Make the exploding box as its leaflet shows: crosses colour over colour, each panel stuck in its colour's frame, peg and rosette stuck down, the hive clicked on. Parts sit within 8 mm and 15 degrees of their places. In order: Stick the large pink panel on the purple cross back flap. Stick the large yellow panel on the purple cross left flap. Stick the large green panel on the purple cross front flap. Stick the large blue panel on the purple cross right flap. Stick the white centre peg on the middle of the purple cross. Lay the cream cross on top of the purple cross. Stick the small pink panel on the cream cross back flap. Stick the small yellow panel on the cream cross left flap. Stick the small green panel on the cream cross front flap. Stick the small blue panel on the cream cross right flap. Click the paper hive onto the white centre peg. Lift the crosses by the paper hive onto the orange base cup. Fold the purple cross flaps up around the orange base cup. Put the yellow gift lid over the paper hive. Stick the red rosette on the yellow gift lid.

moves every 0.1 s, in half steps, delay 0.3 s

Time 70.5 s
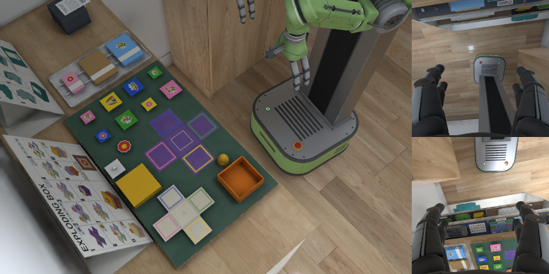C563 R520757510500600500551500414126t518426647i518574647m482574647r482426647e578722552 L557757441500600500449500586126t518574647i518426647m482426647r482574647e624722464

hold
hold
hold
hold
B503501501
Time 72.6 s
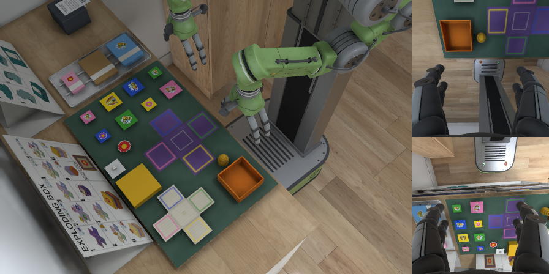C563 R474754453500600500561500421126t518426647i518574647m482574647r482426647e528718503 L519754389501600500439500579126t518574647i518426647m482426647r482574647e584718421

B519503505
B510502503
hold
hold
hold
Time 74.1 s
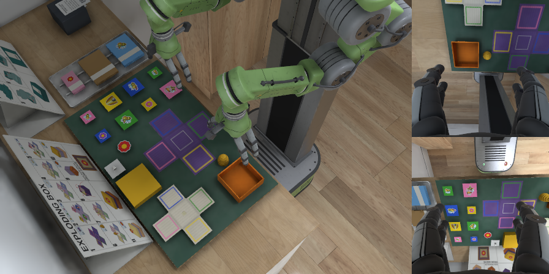C563 R466754441500600500563500422126t518426647i518574647m482574647r482426647e518718491 L512754378500600500437500578126t518574647i518426647m482426647r482574647e576718411

E448564
E460550
hold
hold
hold
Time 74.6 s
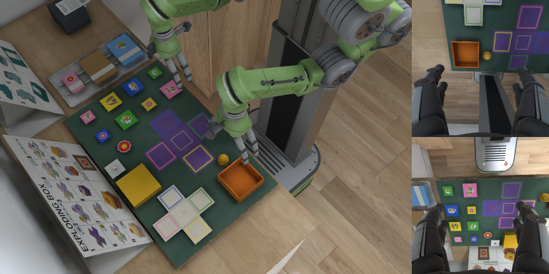C563 R466754441500600500563500422126t518426647i518574647m482574647r482426647e518718492 L512754378500600500437500578126t518574647i518426647m482426647r482574647e576718411

hold
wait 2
R501514506t500502500i500499500m500499500r500501500 L495508488500488500500t500498500i500502500m500502500r500498500
R498532512t500507500i500493500m500493500r500507500 L488516474500476500500t500493500i500507500m500507500r500493500
R496546515t500512500i500488500m500488500r500512500 L482524462500466500500t500488500i500512500m500512500r500488500
R494552516t500511500i500489500m500489500r500511500 L477528455500462500500t500489500i500511500m500511500r500489500
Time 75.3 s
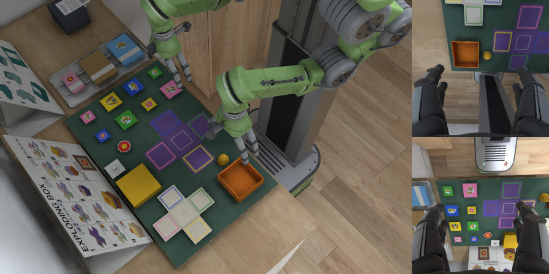C563 R466754441500600500563500422126t518426647i518574647m482574647r482426647e518719492 L512754378500600500436500577126t518574647i518426647m482426647r482574647e576718411

R494554516t500509499i500490499m500490499r500510499 L477532453500458500500t500491500i500511500m500511500r500489500
R494554516t500506500i500489500m500489500r500511500e506522505 L477532453499458502500t500494500i500511500m500511500r500489500e469520477
R496554517t500504500i500489500m500489500r500511500e506506505 L477530453499458502500t500495500i500511500m500511500r500489500e472512477
R498554519t500505500i500488500m500488500r500512500e509498508 L477530455499458502500t500495500i500510500m500510500r500490500e472508477
R498554519t500507500i500490500m500490500r500510500 L478528454499458502500t500494500i500504500m500504500r500496500
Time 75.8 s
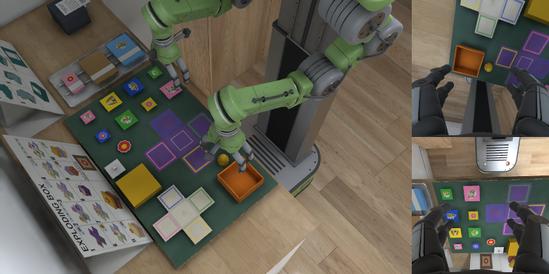C563 R465765445500600500563500422104t518440647i518560647m482560647r482440647e520727493 L507760368501600501417500555104t518560647i518440647m482440647r482560647e568723406

R498554519t500508500i500496500m500496500r500504500 L478530454497458500500t500492500i500504500m500504500r500496500
R496554517t500509500i500496500m500496500r500504500 L477530453497458500500t500501500i500504500m500504500r500496500
R496554517t500499500i500498500m500498500r500502500 L476530454499458502500t500492500i500519498m500519498r500481498
R497548516t500504500i500486499m500486499r500514499 L477530453499458502500t500498500i500501500m500501500r500499500
R499538514t500499500i500499500m500499500r500501500 L477530455499458502500t500493500i500504500m500504500r500496500
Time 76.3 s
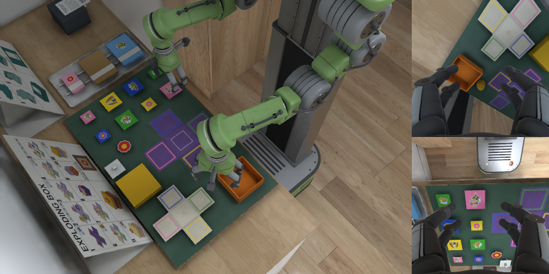C563 R463782449500600500563500422078t518451647i518545647m482545647r482455647e524731495 L500770354501600501401501516081t518549647i518452647m482452647r482548647e558728398

R499520507t500505500 L478530454499458502500t500500499i500491500m500491500r500509500
R502506504 L478530454499458502500
L477530455499458502500t500501500i500495500m500495500r500505500
L477528455497458500500
Rt500501500 L478530454497458500500
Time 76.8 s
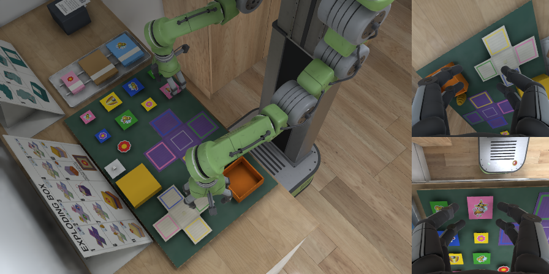C563 R462791452500600500563500422070t518455647i518541647m482541647r482459647e526734496 L493778342500600501403501477071t518545647i518458647m482458647r482542647e550731389

L479530457499460502500
L484530466499468502500
L489528475499478502500
L496518489499488502500
hold
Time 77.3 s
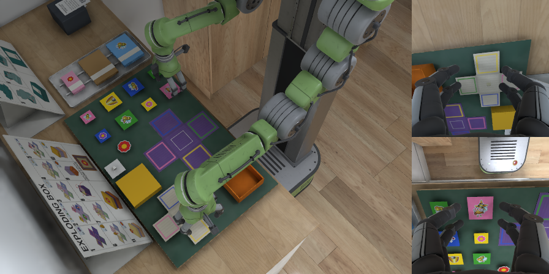C563 R462791452500600500563500422069t518457647i518542647m482542647r482458647e526734496 L487787330501600501418501443076t518546647i518454647m482454647r482546647e543731381

hold
hold
hold
hold
L502498501
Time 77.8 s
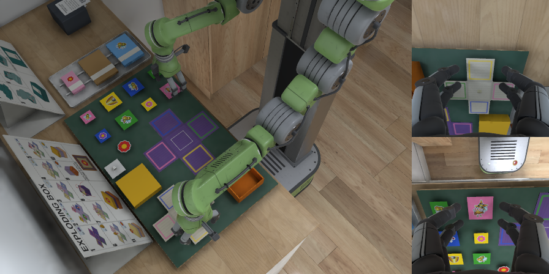C563 R462791452500600500563500422069t518457647i518542647m482542647r482458647e526734496 L486790327500600500423500437076t518546647i518454647m482454647r482546647e543732380

hold
hold
R502514501
R502530501
R500538500
R500534500 L500498503
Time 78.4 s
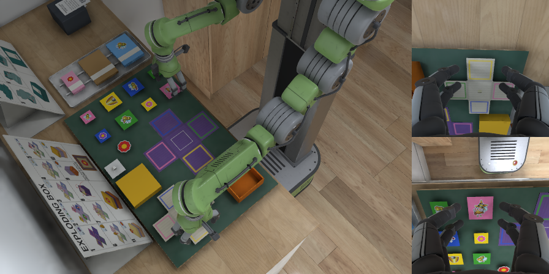C563 R462792452500600500563500422069t518457647i518542647m482542647r482458647e526734496 L486790327500600500423500437076t518546647i518454647m482454647r482546647e543732380

R502520501
R502506501499500502500
hold
Rt500503500i500497500m500497500r500503500
Rt500508500i500492500m500492500r500508500
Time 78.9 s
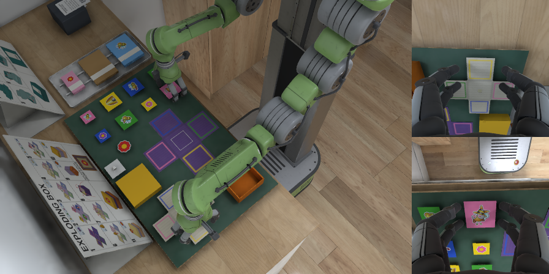C563 R462799452500600500563500422069t518457647i518542647m482542647r482458647e526736496 L486790327500600500422500437076t518546647i518454647m482454647r482546647e543732380

Rt500502500i500497500m500497500r500503500
Rt500504499i500493499m500494499r500506499
Rt500504499i500493499m500494499r500506499
hold
Rm500495500r500505500
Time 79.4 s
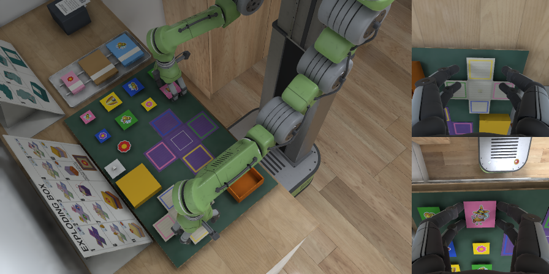C563 R462799452500600500563500422060t518462647i518538647m482537647r482463647e526736496 L486790327500600500422500437076t518546647i518454647m482454647r482546647e543732380

Ri500495500
hold
hold
R502500501t500503500
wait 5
R503500503
hold
hold
R504498498
R507496495
R508494494
R508488494
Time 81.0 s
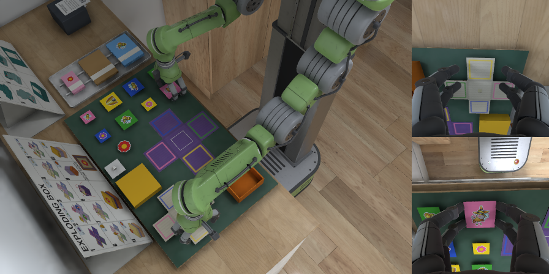C563 R463799452500600500563500422055t518464647i518535647m482535647r482464647e526736496 L486790327500600500422500437076t518546647i518454647m482454647r482546647e543732380

R505474494
R501462486
R494468451
R490480414
R488492395
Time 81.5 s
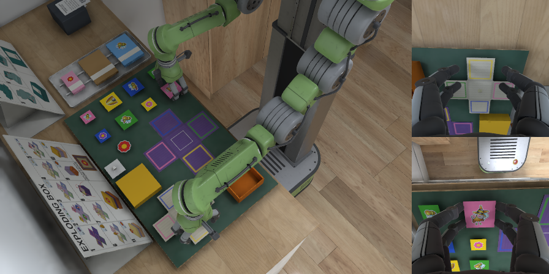C563 R464794450499600500563500422055t518464647i518534647m482535647r482464647e525735496 L486790327500600500422500437076t518546647i518454647m482454647r482546647e543732380

R488496389
R488498389
R489498390
R491498391
R488498392
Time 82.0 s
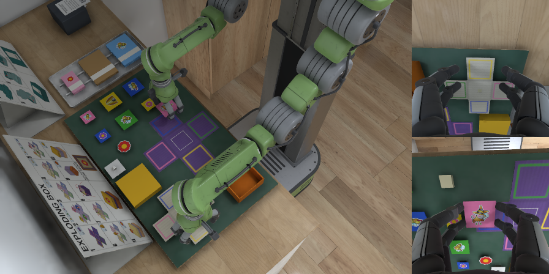C563 R460792423500600501563501422055t518464647i518534647m482535647r482464647e510734483 L486790327500600500422500437076t518546647i518454647m482454647r482546647e543732380

R488498392
R489502397
R491514426
R495524459
R499520486
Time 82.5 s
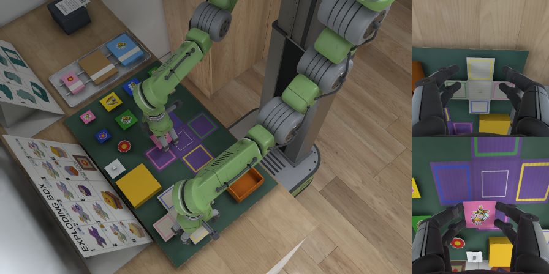C563 R457792395500600501563501422055t518464647i518534647m482535647r482464647e498730460 L486790327500600500422500437076t518546647i518454647m482454647r482546647e543732380

hold
hold
hold
hold
hold
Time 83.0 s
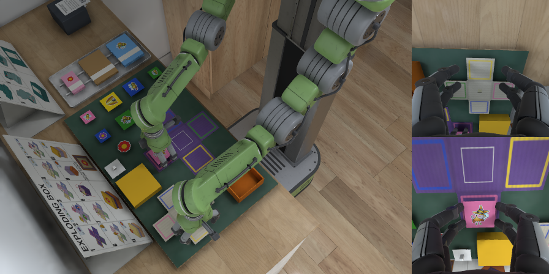C563 R456796389500600500563500422055t518464647i518534647m482535647r482464647e496730456 L486790327500600500422500437076t518546647i518454647m482454647r482546647e543732380

R499506502
R497512503
R496516502501500498500
R497514500t500503499i500498499m500498499r500505499
R499508502t500501500i500499500m500499500r500502500
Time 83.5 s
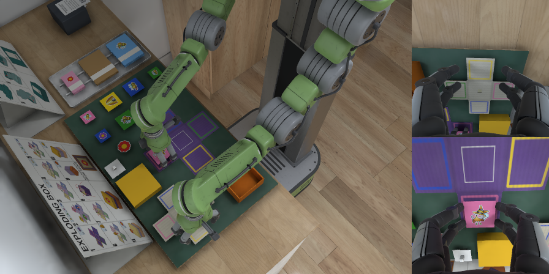C563 R456797389500600500563500422055t518464647i518534647m482535647r482464647e495730456 L486790327500600500422500437076t518546647i518454647m482454647r482546647e543732380

Rt500499500i500501500m500501500r500499500
Rt500498500r500498500
Rt500497500i500502500m500502500r500497500
Rt500497500i500503500m500503500r500497500
Rt500498500r500497500
Ri500503500m500503500r500497500
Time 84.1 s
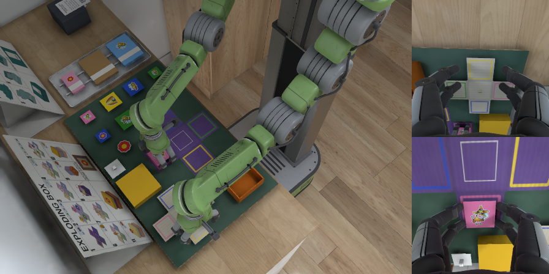C563 R455799389500600500563500422058t518462646i518536647m482536646r482463647e495730455 L486790327500600500422500437076t518546647i518454647m482454647r482546647e543732380

Rt500503500i500498500m500498500r500502500
R502498501t500509500i500491500m500491500r500509500
R502494501t500512500i500488500m500488500r500512500
Rt500504500i500497500m500497500r500504500
Rt500504499i500494499m500494499r500506499
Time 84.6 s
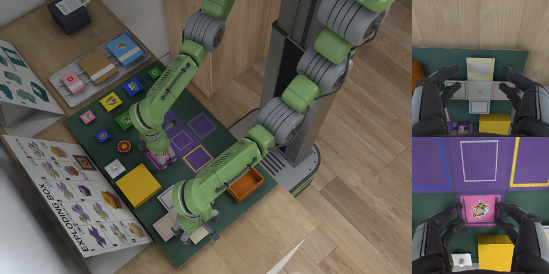C563 R455799389500600500563500422056t518463647i518536647m482536646r482463646e495730455 L486790327500600500422500437076t518546647i518454647m482454647r482546647e543732380

R502498504t500504499i500494499m500494499r500505499
Rt500505500i500496500m500496500r500504500
Rt500503500i500496500m500497500r500504500
R502502501t500501501i500501501m500501501r500501501
R502510501
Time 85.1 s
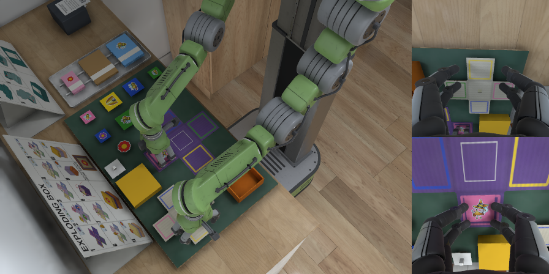C563 R455798389500600500563500422036t518473646i518525646m482525646r482473646e495730455 L486790327500600500422500437076t518546647i518454647m482454647r482546647e543732380

R502512501
R500514503r500499500
hold
Ri500503501m500502501
Rr500499501
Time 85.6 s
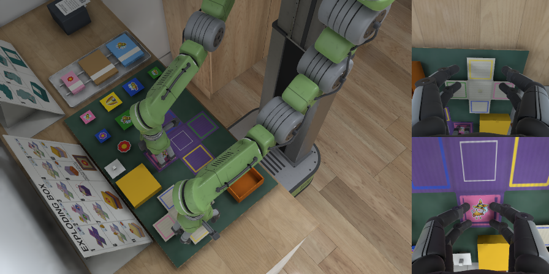C563 R455799389500600500563500422034t519474647i518524646m482525646r482475646e495730455 L486789328500600500422500437076t518546647i518454647m482454647r482546647e543732380

Rt500499500r500499501 L500500500
Ri500503501
R502504507i500503501m500503501r500498501
R504486508t500498500i500504501
R489470522t500493500i500510501m500509501r500491501
R466458542t500489500i500512500m500513500r500488500
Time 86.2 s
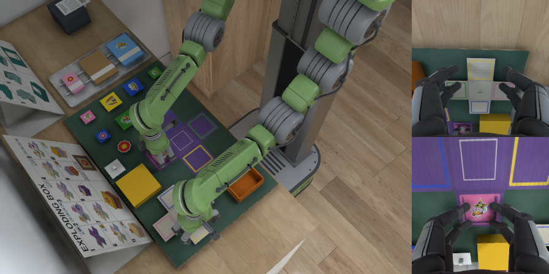C563 R455799388500600500563500422035t519474646i518525646m482525646r482475646e494730455 L486790327500600500422500437076t518546647i518454647m482454647r482546647e543732380

R448468566t500486500i500514499m500514499r500485499
R438484579m500510499
R433494582e485510531
R431498581i500502500r500498500e483510527
R431498578e481508523 Le497498497
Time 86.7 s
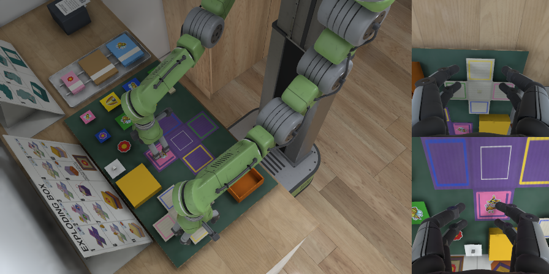C563 R449792396500600500563500422058t519463646i518537647m482537647r482463647e494729459 L486790327500600500423500437076t518546647i518454647m482454647r482546647e543732380

R430496579
R431496581
R434496580
R434496580
R435496579500502503500
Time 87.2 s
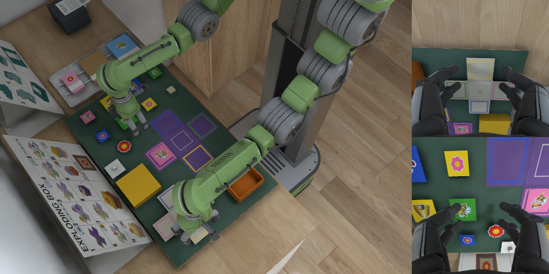C563 R430791417501600500563499422069t519458646i518543646m482543646r482457646e489731467 L486790327500600500422500437076t518546647i518454647m482454647r482546647e543732380

R445498566
R461498548
R479498529
hold
hold
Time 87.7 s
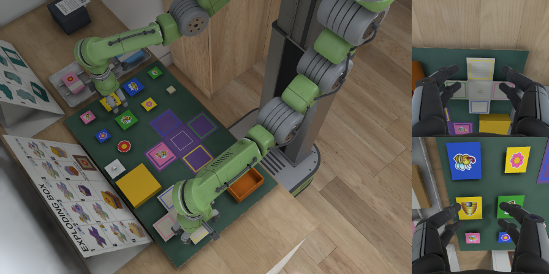C563 R413791437500600500563499422069t519458646i518543647m482543646r482457646e482731472 L486790327500600500422500437076t518546647i518454647m482454647r482546647e543732380

R503498500
hold
hold
hold
R501498498
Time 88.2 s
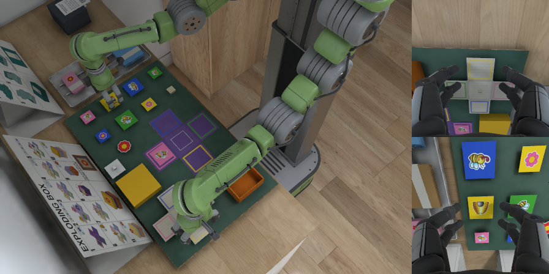C563 R410791441500600500562500422069t519458646i518543647m482543646r482457646e481731473 L486790327500600500422500437076t518546647i518454647m482454647r482546647e543732380

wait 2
R503500503
R503514503
R503530503500498500500
R504538501
R503536500
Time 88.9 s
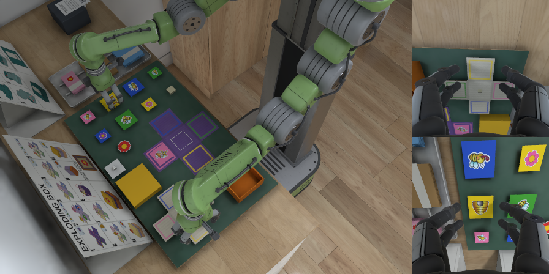C563 R410792441500600500562500422069t519458646i518543647m482543646r482457646e481731473 L486790327500600500422500437076t518546647i518454647m482454647r482546647e543732380

R503522500
hold
hold
Rt500503500i500497500m500497500r500503500
R502498501t500505500i500492500m500491500r500509500
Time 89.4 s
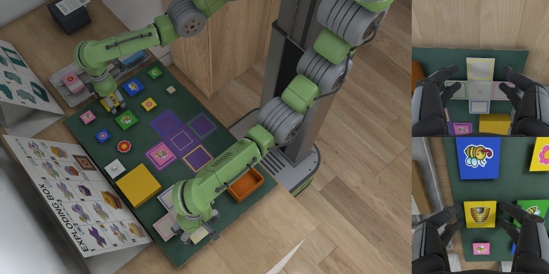C563 R411799441500600500563500422069t519458646i518543647m482543646r482457646e481733473 L486790327500600500422500437076t518546647i518454647m482454647r482546647e543732380

Rt500505500i500490500m500490500r500510500
Rt500505500i500495500m500495500r500505500
Rt500505500i500495500m500500501r500501500
Rt500505500i500501500m500501500r500499500
Rt500503499i500494499m500494499r500506499
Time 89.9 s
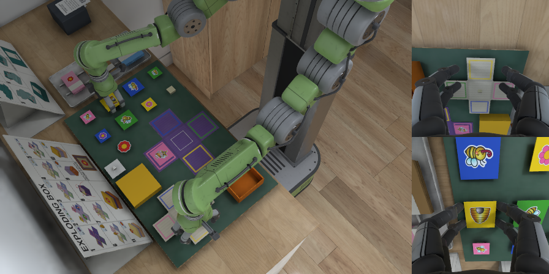C563 R411799441500600500563500422057t519463646i518536647m482536647r482464647e481733473 L486790327500600500422500437076t518546647i518454647m482454647r482546647e543732380

Rr500507499
Ri500492499m500493499
Rt500503500
hold
R502500501
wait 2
R504498498
R507496495
R508492494
R508486494i500496499m500497499
R509474495500498500500
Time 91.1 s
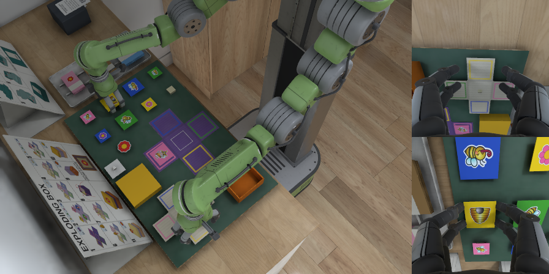C563 R411799440500600500563500422054t519464647i518534646m482534646r482464646e481733473 L486790327500600500422500437076t518546647i518454647m482454647r482546647e543732380

R514464493498494499500
R539468475498478499500
R565478455500460500500
R584490442500450500500
R588496440500448500500
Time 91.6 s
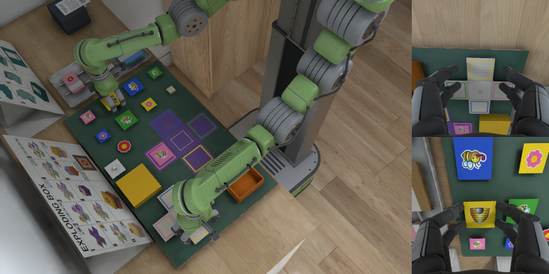C563 R413793438500600500566500425055t519464647i518535646m482535646r482465646e484732473 L486790327500600500422500437076t518546647i518454647m482454647r482546647e543732380

R588498440501448498500
R588500440501448498500
R586500439498448499500
R586500439498448499500
R588498440498450499500
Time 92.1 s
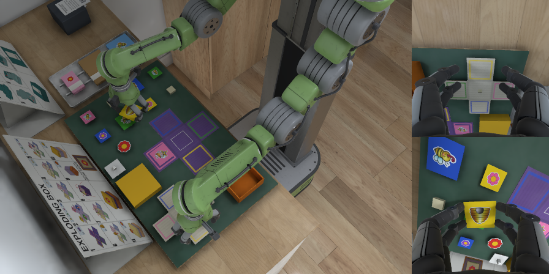C563 R435791423500600501592501461055t519464647i518535646m482535646r482465646e496734472 L486790327500600500422500437076t518546647i518454647m482454647r482546647e543732380

R588498440498448499500e519510487 Le498496499
R587500442500448497500
R585500441500448497500
R588500440498448499500
R588498440498450499500
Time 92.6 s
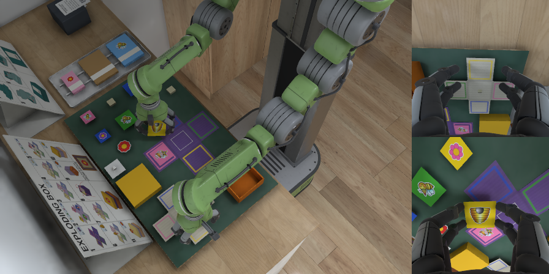C563 R458792406499600500600501508055t519464647i518535646m482535646r482465646e502736469 L486790327500600500422500437076t518546647i518454647m482454647r482546647e543732380

R587500442498450499500
R580504444498452499500
R557516462498466499500
R531522481498482499500
R511518496498492499500
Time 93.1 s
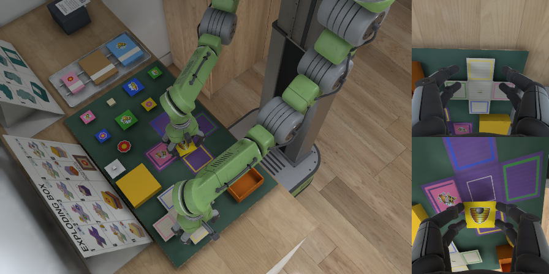C563 R480792390500600500585500553055t519464647i518535646m482535646r482465646e506736462 L486790327500600500422500437076t518546647i518454647m482454647r482546647e543731380

hold
hold
R500498503
hold
hold
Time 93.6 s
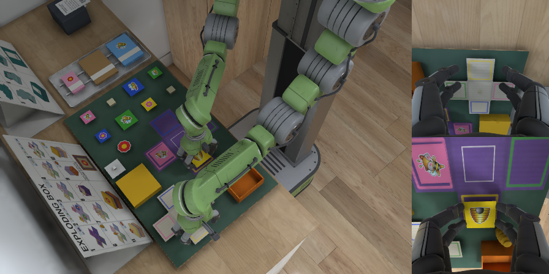C563 R486796386500600500577500563055t519464647i518535646m482535646r482465646e507737461 L486790327500600500422500437076t518546647i518454647m482454647r482546647e543731380

R500506500
R499512502
R500514503502500501500
R500514503m500496500r500505499
Rt500501500i500499500m500499500r500502500
Rt500499500i500501500m500501500r500499500
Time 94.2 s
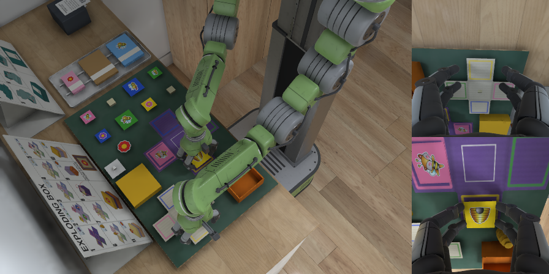C563 R486797386500600500578500563055t519464647i518535646m482535646r482465646e507737460 L486790327500600500422500437076t518546647i518454647m482454647r482546647e543731380

Rt500498500i500501500m500501500r500498500
Rt500498500i500502500m500502500r500498500
Rt500497500i500503500m500503500r500497500
Ri500502500m500502500
hold
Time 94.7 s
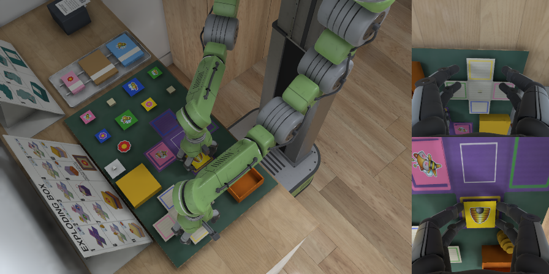C563 R486799386500600500577500563058t519463647i518536646m482537646r482463646e507737460 L486790327500600500422500437076t518546647i518454647m482454647r482546647e543731380

Rt500503500i500497500m500497500r500503500
R500496503t500509500i500491500m500491500r500509500
R500492503t500512500i500488500m500488500r500512500
Rt500502500i500497500m500497500r500503500
Rt500504499i500494499m500494499r500506499
Rt500504500i500497500m500497500r500504500
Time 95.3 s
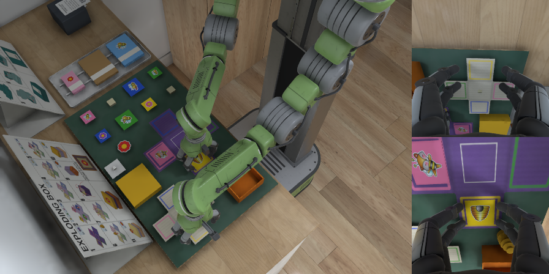C563 R486798386500600500578500563051t519466647i518533646m482534646r482466647e507737460 L486790327500600500422500437076t518546647i518454647m482454647r482546647e543731380

R502498501t500504500i500496500m500496500r500504500
Rt500501501i500500501m500500501r500500501
R502504501t500502500i500498500m500498500r500502500
R500510503t500504499i500495499m500495499r500505499
R500512503t500501500i500499500m500499500r500501500
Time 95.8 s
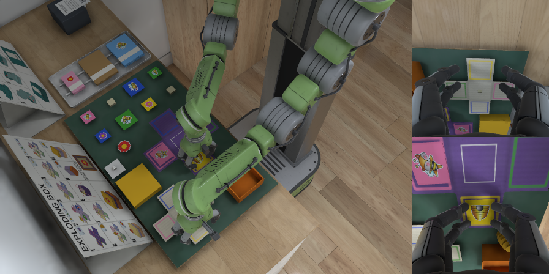C563 R486798386500600500578500563038t519473647i518526646m482527646r482473646e507737460 L486790327500600500422500437076t518546647i518454647m482454647r482546647e543731380

R502512504
Ri500502501m500502501
hold
Rt500498500i500503501m500503501r500499501
hold
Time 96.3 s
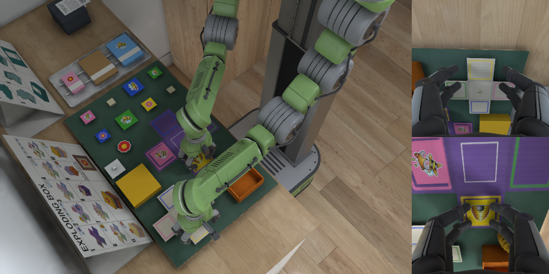C563 R486799385500600500577500563033t519475646i518524646m482524646r482475646e507737460 L486790327500600500422500437076t518546647i518454647m482454647r482546647e543731380

R502510504i500503501
R501496506i500503501r500498501
R496478507500504500500t500498500i500506501m500506501r500495501
R473464520500522500500t500492500i500510500m500510500r500489500
R444462537500544500500t500487500i500513500m500513500r500486500
R421474552500560500500t500487500i500512500m500513500r500487500
